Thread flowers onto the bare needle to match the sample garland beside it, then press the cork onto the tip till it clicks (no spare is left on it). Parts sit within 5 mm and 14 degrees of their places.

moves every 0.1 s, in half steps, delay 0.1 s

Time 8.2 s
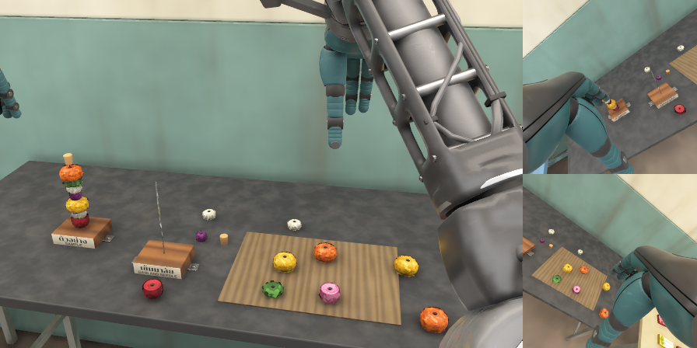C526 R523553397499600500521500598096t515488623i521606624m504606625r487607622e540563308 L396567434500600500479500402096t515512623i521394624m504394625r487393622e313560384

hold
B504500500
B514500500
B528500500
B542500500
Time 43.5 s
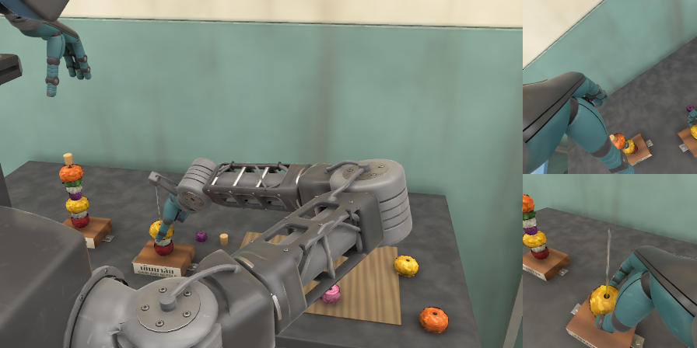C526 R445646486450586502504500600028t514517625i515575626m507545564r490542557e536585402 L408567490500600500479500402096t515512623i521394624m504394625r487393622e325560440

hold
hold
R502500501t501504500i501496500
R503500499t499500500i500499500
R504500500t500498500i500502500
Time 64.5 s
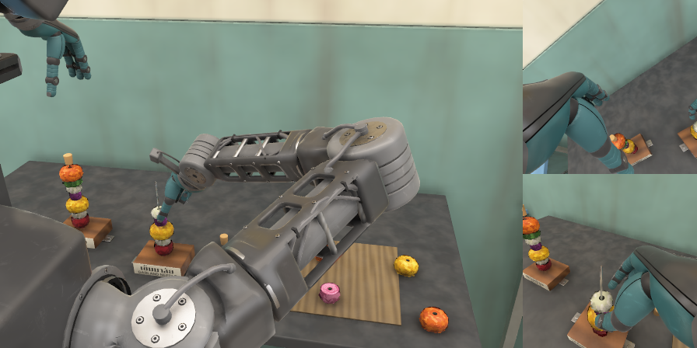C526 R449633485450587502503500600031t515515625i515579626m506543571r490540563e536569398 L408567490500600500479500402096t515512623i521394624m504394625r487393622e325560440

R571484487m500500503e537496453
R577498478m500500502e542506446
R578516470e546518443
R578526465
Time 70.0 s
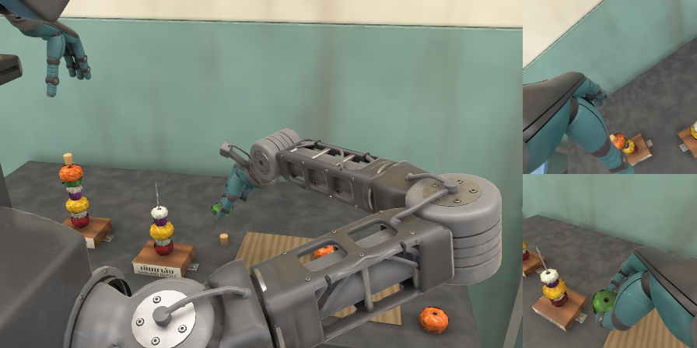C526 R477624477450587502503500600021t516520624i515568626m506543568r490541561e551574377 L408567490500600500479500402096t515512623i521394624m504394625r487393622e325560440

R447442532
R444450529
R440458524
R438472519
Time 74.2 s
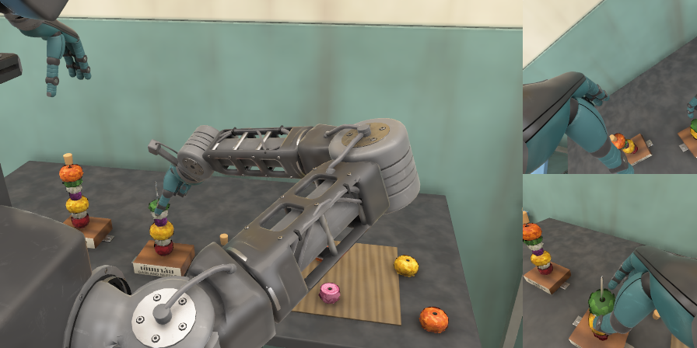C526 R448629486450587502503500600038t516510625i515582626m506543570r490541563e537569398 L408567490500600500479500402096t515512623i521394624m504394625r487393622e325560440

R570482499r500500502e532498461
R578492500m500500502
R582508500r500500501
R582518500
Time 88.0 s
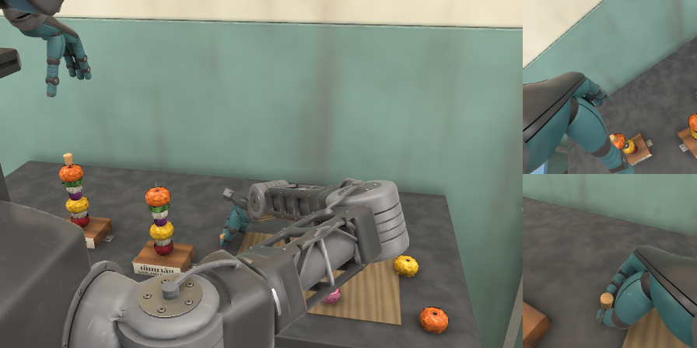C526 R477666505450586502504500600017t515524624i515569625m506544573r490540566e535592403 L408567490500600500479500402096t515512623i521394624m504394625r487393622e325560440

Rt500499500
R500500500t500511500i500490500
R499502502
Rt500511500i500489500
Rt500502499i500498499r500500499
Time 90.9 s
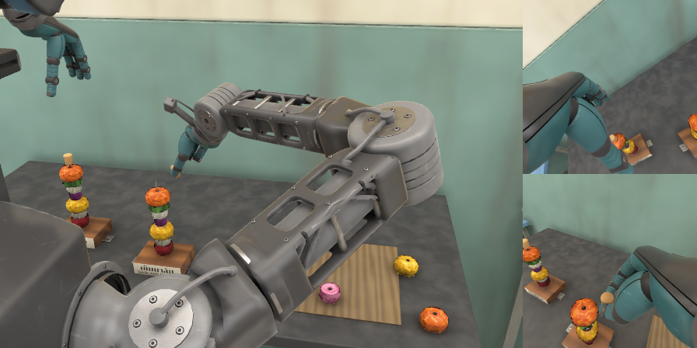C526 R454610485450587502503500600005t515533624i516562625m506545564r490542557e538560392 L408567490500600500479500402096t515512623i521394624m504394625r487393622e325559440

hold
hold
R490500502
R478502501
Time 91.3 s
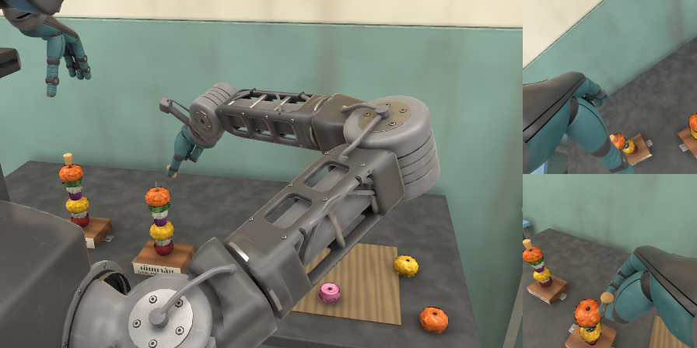C526 R453610485450586502503500600005t515533624i516562625m506545564r490542557e538560392 L408567490500600500479500402096t515512623i521394624m504394625r487393622e325560440

R465502500
R461504501
R467506501
R476510501
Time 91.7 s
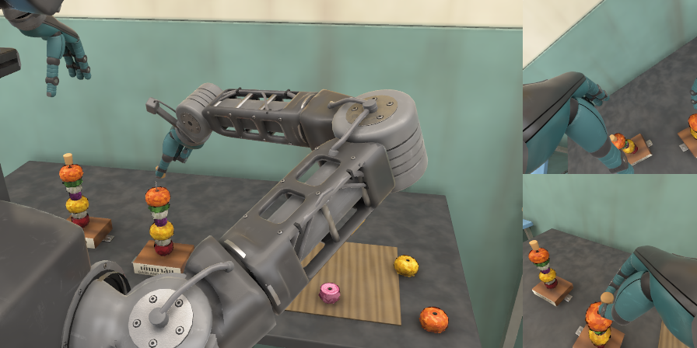C526 R446611485450587502503500600005t515533624i516562625m506545564r490542557e534559396 L408567490500600500479500402096t515512623i521394624m504394625r487393622e325560440

R489512500
R496514498e494496504
R500514500
R500514500
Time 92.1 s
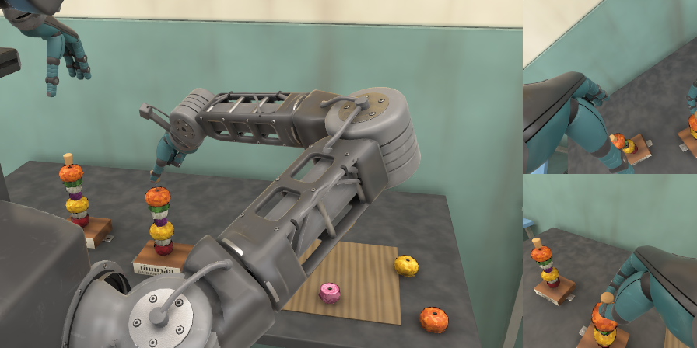C526 R445613485450587502503500600005t515533624i516562625m506545564r490542557e533558397 L408567490500600500479500402096t515512623i521394624m504394625r487393622e325559440

R500514500
R500510500
R500506500
hold
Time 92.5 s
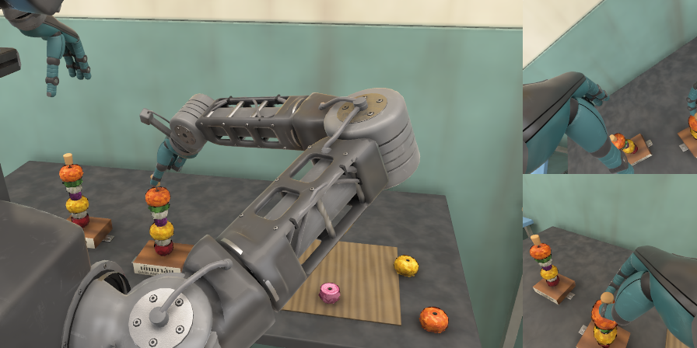C526 R445616485450586502503500600005t515533624i516562625m506545564r490542557e533559397 L408567490500600500479500402096t515512623i521394624m504394625r487393622e325559440

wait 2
R500498500t500503499i500497499
R500496500t500499500i500499500
R500490500t500498500i500502500
R500486500t500496500i500504500
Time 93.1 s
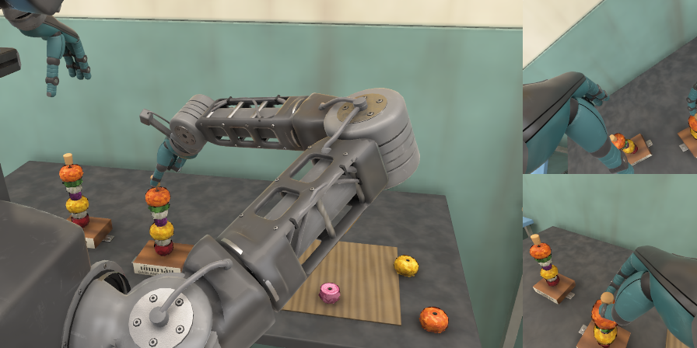C526 R445615485450587502503500600007t515532624i516562625m506545564r490542557e533559397 L408567490500600500479500402096t515512623i521394624m504394625r487393622e325560440

R500476500t500493500i500507500m500500502r500499502
R500470500t500493500m500499505r500499505
R500472494m500500504r500499506
R500484485m500500506r500499506
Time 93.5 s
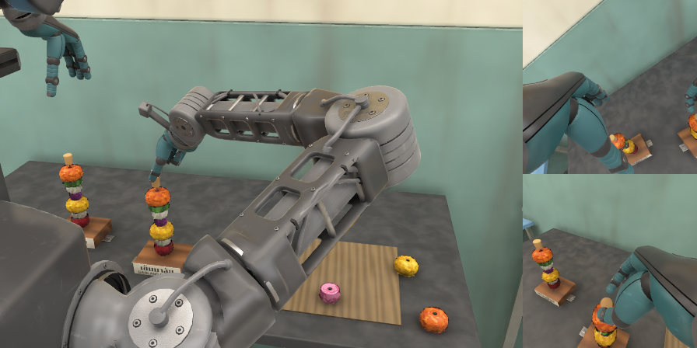C526 R445610485450586502503500600017t515525624i516569625m506544568r490541561e533558396 L408567490500600500479500402096t515512623i521394624m504394625r487393622e325559440

R499492476m500500505
R499498471m500499504
R500504478i499500500m500500502e505492487
R499510487m500500501r500500501
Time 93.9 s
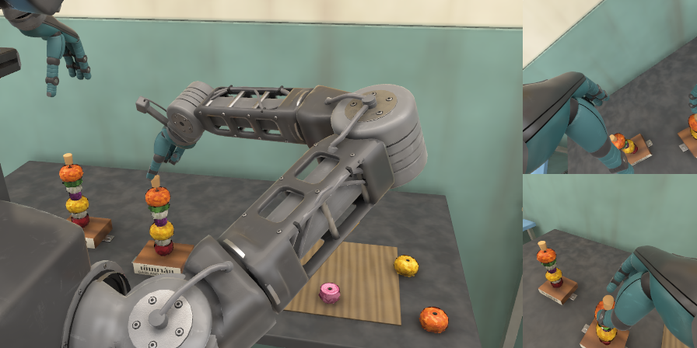C526 R445609480450587502503500600018t515524624i516570625m506544573r490540565e535557393 L408567490500600500479500402096t515512623i521394624m504394625r487393622e325560440

R498514495m500500501
R500516500
R502516501
R500514500
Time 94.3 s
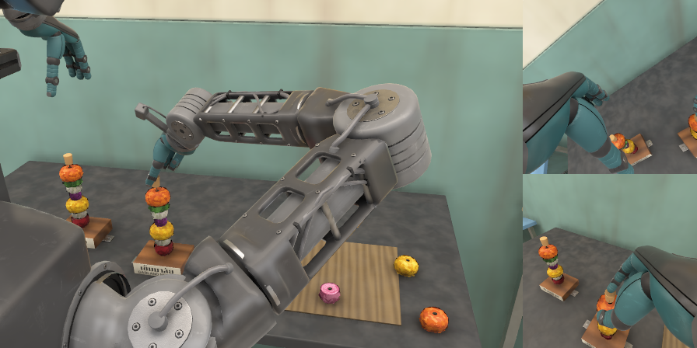C526 R445612480450586502503500600018t515524624i515570625m506543574r490540566e535557393 L408567490500600500479500402096t515512623i521394624m504394625r487393622e325560440

R501516498i500501501
R499520497
Ri499503501
hold
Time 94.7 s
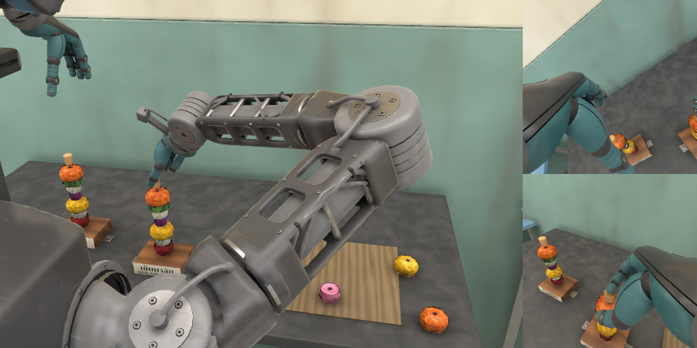C526 R445612480450586503504498600017t515524624i516567625m506543574r490540566e536558393 L408567490500600500479500402096t515512623i521394624m504394625r487393622e325560440

hold
R498504495i498505501
R497492497i498506501
R498486504
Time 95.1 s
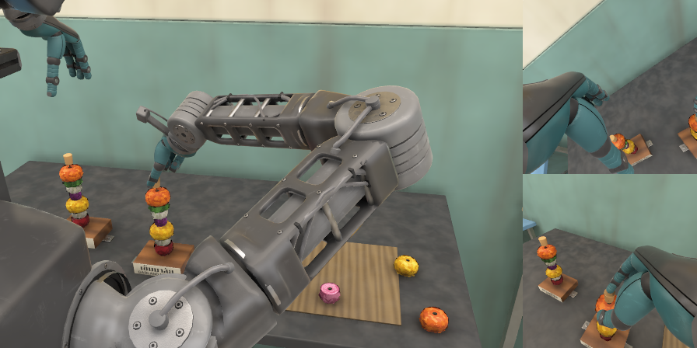C526 R445612479450586502503499600018t515524624i515570626m506543574r490540566e535558393 L408567490500600500479500402096t515512623i521394624m504394625r487393622e325560440

R500484515
R502492525i500499500
R500504530i501497500
R499518523e489502515
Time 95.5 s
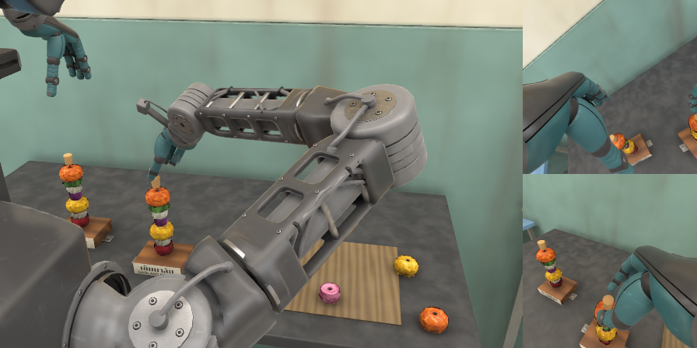C526 R445610484450587502503500600019t515523624i515572626m506544574r490540566e534558395 L408567490500600500479500402096t515512623i521394624m504394625r487393622e325560440

R499528513
R501530503
R502528501
R500516500
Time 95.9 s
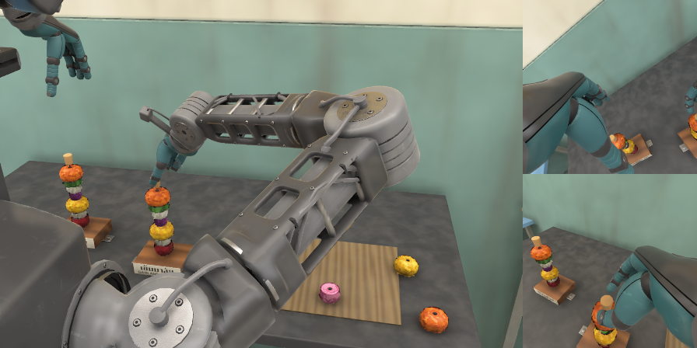C526 R445615485450587502503500600018t515523624i515570626m506543574r490540566e533559397 L408567490500600500479500402096t515512623i521394624m504394625r487393622e325559440

hold
hold
hold
Rt500510501i501487500
R500502500
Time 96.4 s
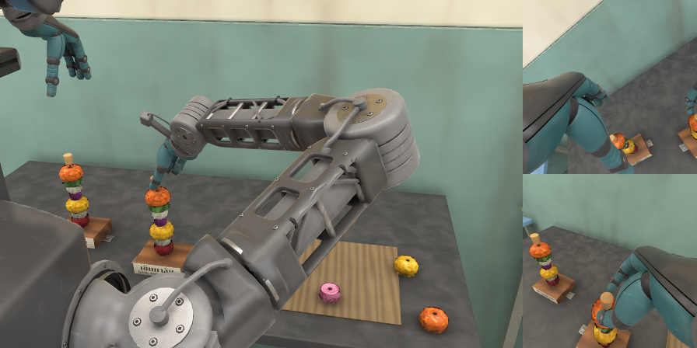C526 R445616485450587502503500600016t515525624i515568626m506544574r490540566e533559397 L408567490500600500479500402096t515512623i521394624m504394625r487393622e325559440

Rt500511500i500492499
Ri500497499
Rt500503498i500493498
R502498501t500505498i501490498m500500497r500500497
R502496501
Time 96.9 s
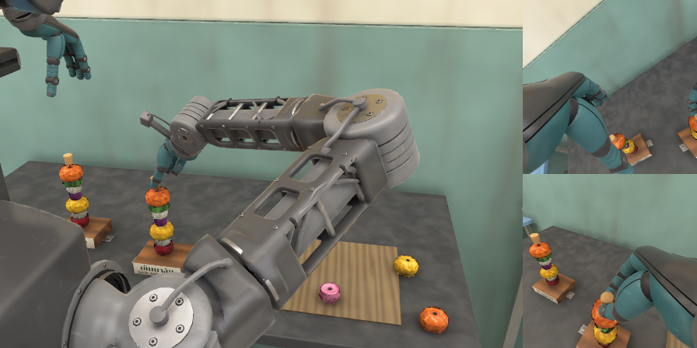C526 R445616485450586502503500600005t515532624i515561626m506544574r490540566e533560397 L408567490500600500479500402096t515512623i521394624m504394625r487393622e325559440

R500492500t500506499m500500497
Rm500500497r500500497
hold
Rt501506498m500500497r500500497
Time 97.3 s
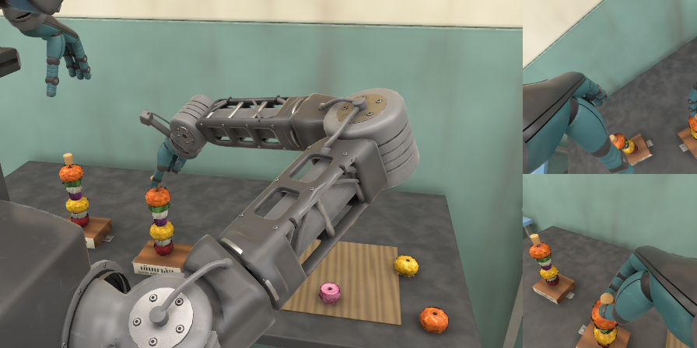C526 R445616485450587502503500600005t514532625i515561626m506544570r490540562e533559397 L408567490500600500479500402096t515512623i521394624m504394625r487393622e325559440

hold
Rm500500497r500501498
Rt501503500i501495499m500500499r500501500
R501498498t500500501i500499500m500500501r500500501
R503500499t500498500i500502500m500500502
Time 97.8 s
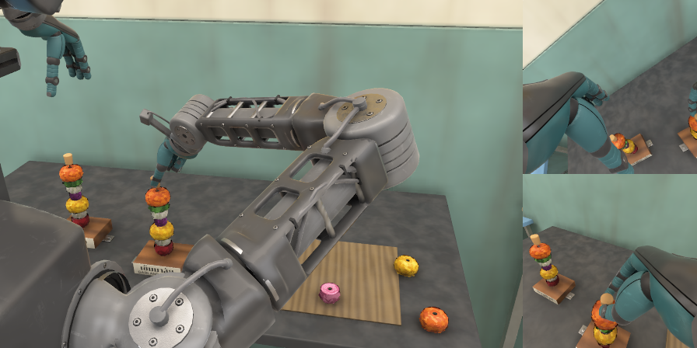C526 R445616485450587502503500600007t514531625i515561627m507544567r490541560e533559397 L408567490500600500479500402096t515512623i521394624m504394625r487393622e325559440

Rt500496500i499504500
R504500500t500490499i499511499m500500502r500500502
R509494499t501482499i500520498m500499503r500500503
R518484499t501487500i500515499m500499503r500500504
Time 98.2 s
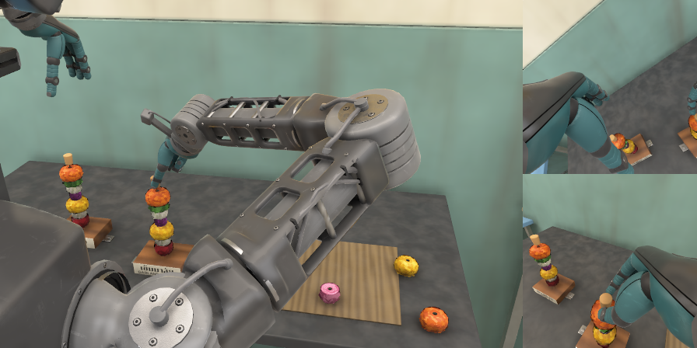C526 R446615485450586502503500600021t514522624i515572626m507544570r490540562e534560397 L408567490500600500479500402096t515512623i521394624m504394625r487393622e325559440

R529474499m500500503r500500503
R542462498i500501500m500500503r500500502
R552454500i500499500
R557450498r500500501e523496466
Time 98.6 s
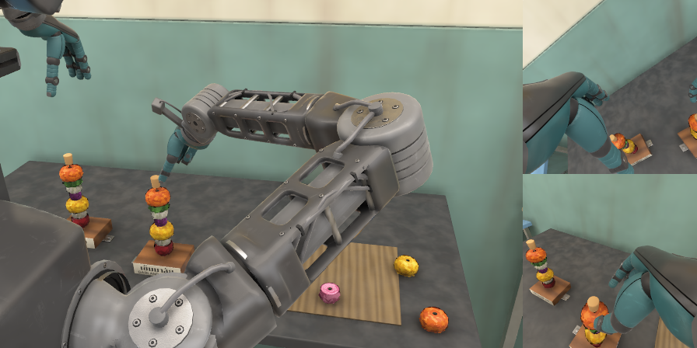C526 R453608485450586502503500600033t515514625i515580625m507543574r490540565e538560392 L408567490500600500479500402096t515512623i521394624m504394625r487393622e325559440

R557448498
R553450498
R546456498
R535466500
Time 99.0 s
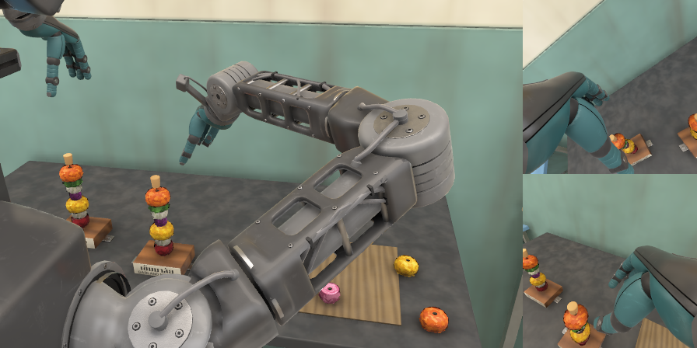C526 R464599485450586502503500600032t515514625i515579625m507543574r490540566e542560386 L408567490500600500479500402096t515512623i521394624m504394625r487393622e325560440

R526478500
R513488499
hold
R500498500
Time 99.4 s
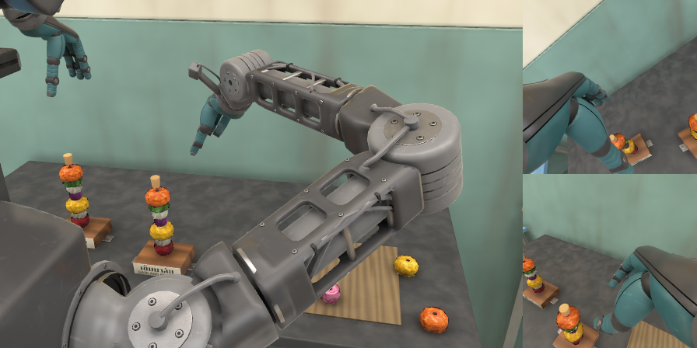C526 R467595484450587502503500600032t515514625i515579625m507543574r490540566e543560384 L408567490500600500479500402096t515512623i521394624m504394625r487393622e325560440

hold
hold
hold
hold
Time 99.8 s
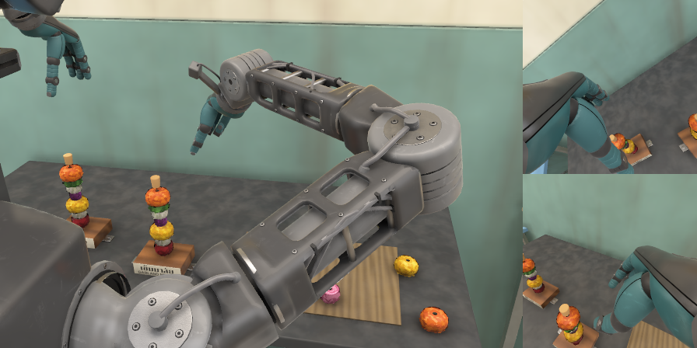C526 R467595484450587502503500600032t515514625i515579625m507543574r490540566e543560384 L408567490500600500479500402096t515512623i521394624m504394625r487393622e325560440

hold
hold
hold
hold
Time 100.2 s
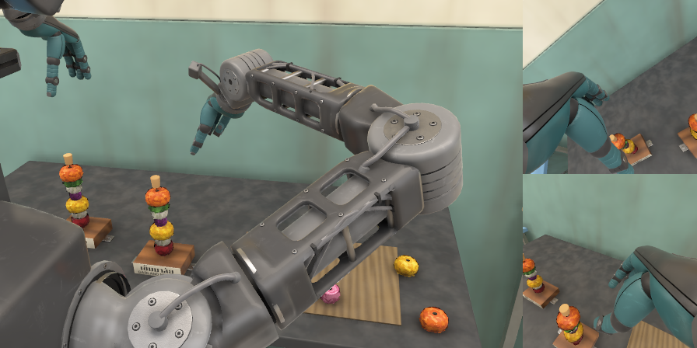C526 R467595484450587502503500600032t515514625i515579625m507543574r490540566e543560384 L408567490500600500479500402096t515512623i521394624m504394625r487393622e325560440

done
